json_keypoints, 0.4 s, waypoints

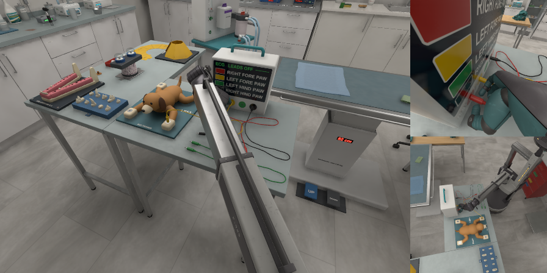R 895 70 881, 53 0 -85, -33 -92 -20, 6, tips 17 28 105, 18 65 105, 7 33 76, -8 29 69, -17 31 61. Base. Camera 38 169 1438, 74 -2 -67, -3 -100 0
{"arm": {"points": [831.0, 69.9, 982.7, 899.1, 81.8, 883.8, 890.4, 57.5, 878.4], "thumb": [17.2, 27.6, 105.4], "index": [17.9, 64.8, 104.8], "middle": [6.7, 33.1, 76.1], "ring": [-7.7, 28.8, 68.7], "little": [-17.3, 30.6, 60.8]}, "base": [0.0, 0.0, 0.000]}

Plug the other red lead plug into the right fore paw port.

{"arm": {"points": [827.9, 70.9, 985.0, 897.0, 84.1, 886.7, 887.3, 56.9, 880.6], "thumb": [17.5, 28.3, 104.2], "index": [16.9, 70.6, 105.6], "middle": [6.4, 35.6, 85.2], "ring": [-8.8, 31.4, 77.6], "little": [-17.3, 31.7, 68.0]}, "base": [0.1, 0.0, 0.000]}
